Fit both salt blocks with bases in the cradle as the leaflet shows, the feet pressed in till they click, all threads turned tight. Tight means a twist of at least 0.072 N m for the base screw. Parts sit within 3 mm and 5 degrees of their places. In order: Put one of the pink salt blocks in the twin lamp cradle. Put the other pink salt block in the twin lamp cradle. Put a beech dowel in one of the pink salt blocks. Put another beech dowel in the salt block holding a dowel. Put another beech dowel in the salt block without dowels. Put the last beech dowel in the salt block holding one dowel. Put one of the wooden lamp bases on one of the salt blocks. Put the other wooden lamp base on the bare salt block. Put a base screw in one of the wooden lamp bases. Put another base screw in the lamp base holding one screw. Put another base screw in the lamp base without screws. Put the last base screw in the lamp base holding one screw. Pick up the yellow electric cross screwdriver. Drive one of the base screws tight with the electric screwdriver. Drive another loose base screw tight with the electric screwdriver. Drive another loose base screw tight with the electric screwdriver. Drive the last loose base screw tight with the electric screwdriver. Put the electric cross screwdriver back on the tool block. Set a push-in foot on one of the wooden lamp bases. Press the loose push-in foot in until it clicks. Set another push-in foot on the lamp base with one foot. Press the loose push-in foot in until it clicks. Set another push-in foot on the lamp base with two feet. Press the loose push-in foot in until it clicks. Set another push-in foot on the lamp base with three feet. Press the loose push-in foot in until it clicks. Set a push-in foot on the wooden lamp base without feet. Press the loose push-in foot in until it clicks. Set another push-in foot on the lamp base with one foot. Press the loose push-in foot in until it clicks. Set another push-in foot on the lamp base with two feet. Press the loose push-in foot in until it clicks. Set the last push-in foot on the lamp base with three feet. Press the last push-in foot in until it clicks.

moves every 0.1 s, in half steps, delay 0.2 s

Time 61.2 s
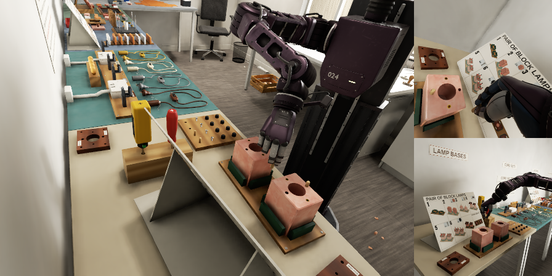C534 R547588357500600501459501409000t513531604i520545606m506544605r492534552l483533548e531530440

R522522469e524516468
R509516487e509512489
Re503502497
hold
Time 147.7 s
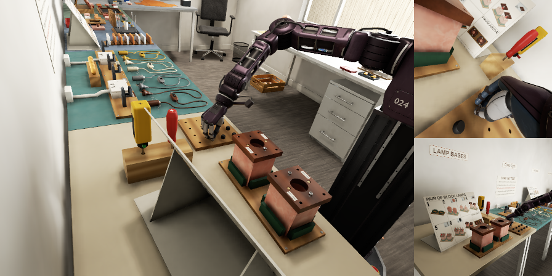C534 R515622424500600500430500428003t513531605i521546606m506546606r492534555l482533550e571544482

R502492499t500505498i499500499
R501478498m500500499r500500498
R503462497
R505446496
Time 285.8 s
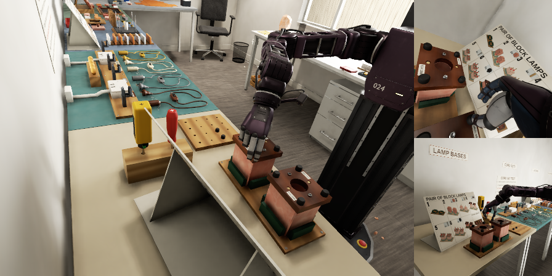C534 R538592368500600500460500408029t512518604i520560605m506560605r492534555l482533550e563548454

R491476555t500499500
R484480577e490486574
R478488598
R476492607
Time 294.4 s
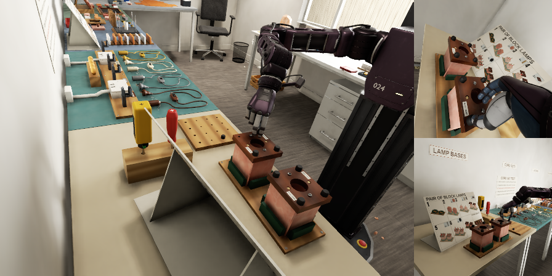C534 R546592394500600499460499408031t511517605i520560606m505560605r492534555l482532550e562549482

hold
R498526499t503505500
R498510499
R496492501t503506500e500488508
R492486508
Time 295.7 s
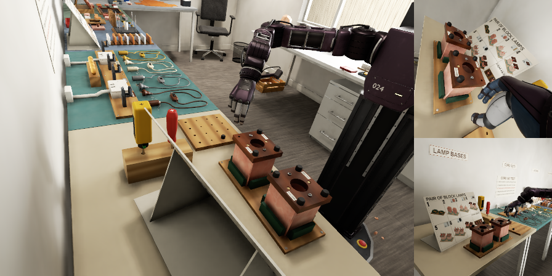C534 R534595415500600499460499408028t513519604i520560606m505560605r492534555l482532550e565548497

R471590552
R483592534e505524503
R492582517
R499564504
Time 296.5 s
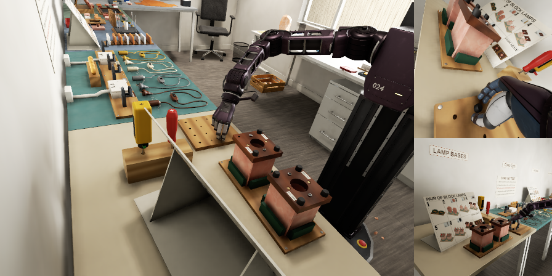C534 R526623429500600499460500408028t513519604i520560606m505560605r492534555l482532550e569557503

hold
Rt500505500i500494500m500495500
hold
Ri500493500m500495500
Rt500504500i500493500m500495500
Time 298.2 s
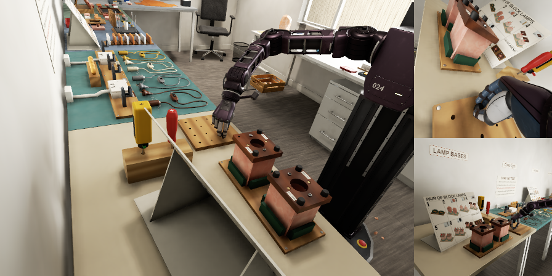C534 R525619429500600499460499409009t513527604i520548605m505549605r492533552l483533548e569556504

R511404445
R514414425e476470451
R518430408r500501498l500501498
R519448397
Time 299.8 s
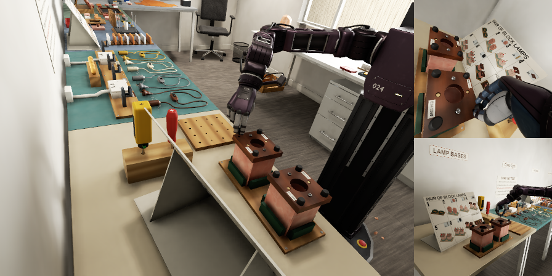C534 R531591392500600499460500409009t513527604i520548606m505549605r491536547l482535543e561548477

R502512501
R502508499
hold
hold
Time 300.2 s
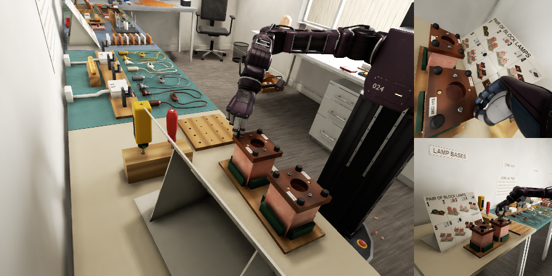C534 R531594392500600499460499409009t513527604i520548606m505549605r491536547l481535543e561549477

hold
Rt500505499i500498499m500498499
Rt500501500i500500501m500499500
Rt500498500i500502500m500502500
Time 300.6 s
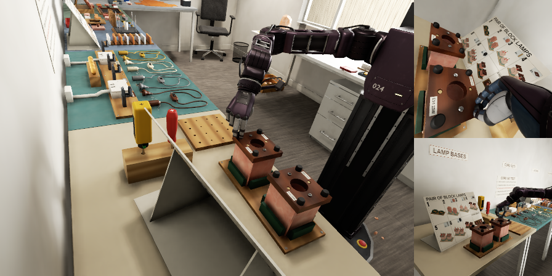C534 R531595392500600499460499409009t513527604i520548606m505549605r491536547l481535543e561549477

Rt500496500i500504500m500504500
Rt500491500i500511499m500511500r500500501l500500501
Ri500512499r501497503l501498504
Rt500497500i500507500m500506500r500498505l500499503
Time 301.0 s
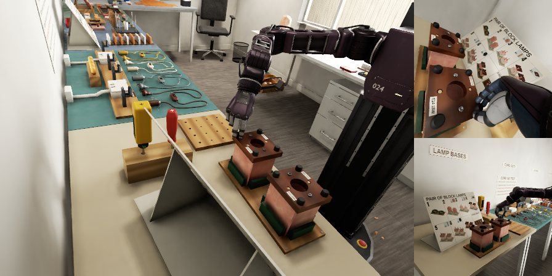C534 R531595392500600499460499409016t513523604i520551606m505552606r491536547l481535543e561549477

Rr500499503l501498504
Rr500500502l500499503
Rr500500502
R504490499
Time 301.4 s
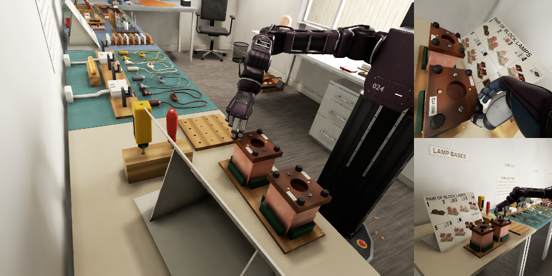C534 R531595392500600499460499409029t513518604i520560606m505560606r491534551l482533547e561549477

R501476498r500500502l501500501
R497472488r500500502
R492482477l501500501
R490498474r500500501l500500501
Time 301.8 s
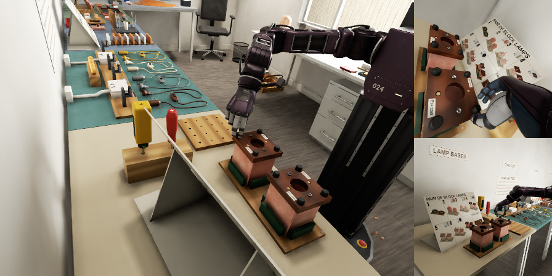C534 R531592392500600499460499409029t513519604i520560606m505560606r492533554l482533549e561549477

R494514479
R497522488
R501526498
R502530499e500506500
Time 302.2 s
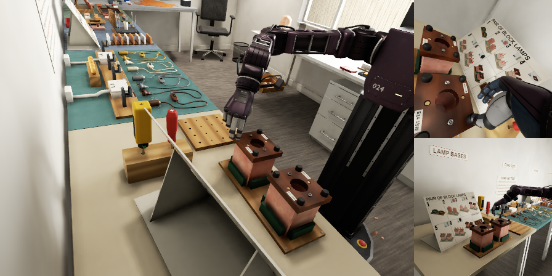C534 R529592388500600499460499408030t513517605i520560606m505560606r492533555l482533550e561548472

Rt500503500
R498528499
R498528499
Rt501503501
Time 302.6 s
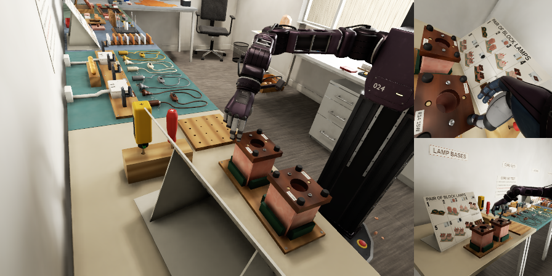C534 R530592388500600499460499409030t512517604i520560606m505560606r492533555l482533550e561548471

Rt500504501
Rt501500501i500504500m500504500
R498516499t501486501i500516500m500516500
R498502499t501482500
R500488500t501479499
R508476506t500481498
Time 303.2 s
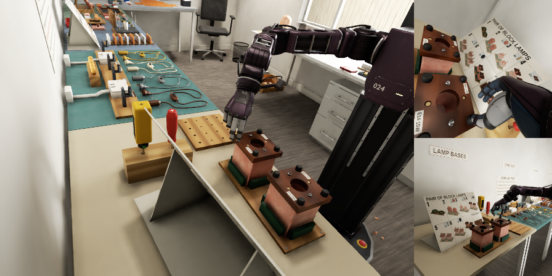C534 R529592387500600500460500409036t512517605i520566606m505566606r492533555l482533550e561548471

R519458509t500497499
R530450512t499503500
R538442518t500505501
R545438520
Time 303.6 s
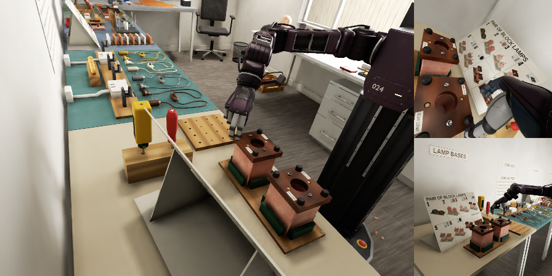C534 R530588388500600499460500409066t513497604i520576606m505576606r492533555l482533550e561546473

R541442520t500502500
R533454515
R521474509
hold
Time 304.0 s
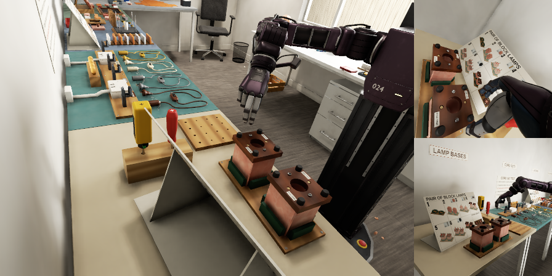C534 R538577392500600499459499409061t513502605i520576606m505576606r492533555l482533550e561541479

hold
hold
hold
hold
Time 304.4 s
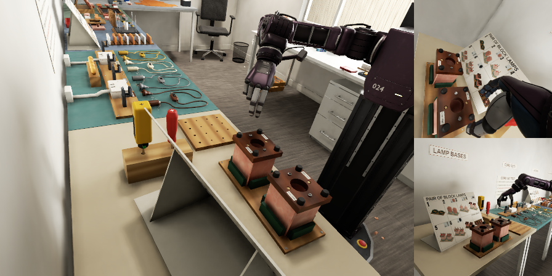C534 R540574393500600499460499409061t513502604i520576606m505576606r492533555l482533550e561540480

R504500499
hold
hold
R504498499
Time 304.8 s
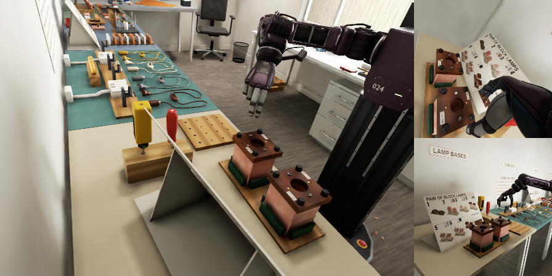C534 R540574393500600499460499409061t513502604i520576606m505576606r492533555l482533550e561540480

hold
hold
hold
hold
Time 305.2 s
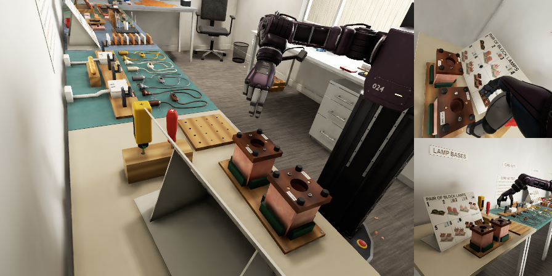C534 R540574393500600499460500409061t513502604i520576606m505576606r492533555l482533550e561540480

done
